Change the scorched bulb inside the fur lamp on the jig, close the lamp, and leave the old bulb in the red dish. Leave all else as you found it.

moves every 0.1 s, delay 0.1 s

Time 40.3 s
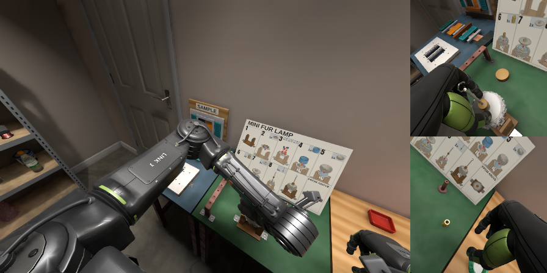C537 R596616277500600500540500592014t515526624i515567626m506544574r490540566l479539559e628566190 L546625309524596513549500413016t516476624i516433625m507457566r490459558l478460553e492561329

L499498500m500500504r500500503l500500503
L499496500500501499500r500500502l500500502
L499496500500507499500r500500502l500500502
L499498501501516500500m500499501
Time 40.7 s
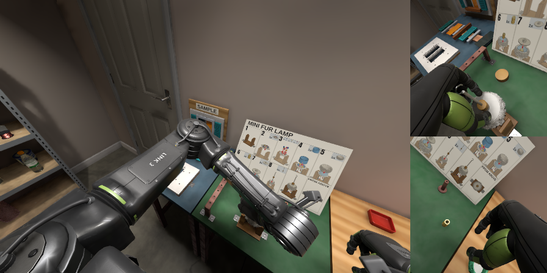C537 R596617277500600500540500592014t515526624i515567626m506544574r490540566l479539559e628566190 L546624309524596513548500413016t515475625i516431626m506457573r490459563l478460558e492561329

L499499502501529500500r500500502
L499499502500541500500e466480515
L498499503500547500500m500500501e457477515
L499499503500549500500
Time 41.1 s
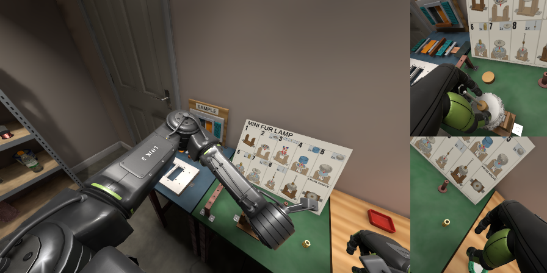C537 R596616277499600500540500592014t515526624i515567626m506544574r490540566l479539559e628566190 L546624309528596503509500400017t515475625i516431626m506456574r490459566l478461559e482555334

L500498502500547500500e451480510
L500498502500543499500
L501498501500537499500e467484502
L501498501500532499500
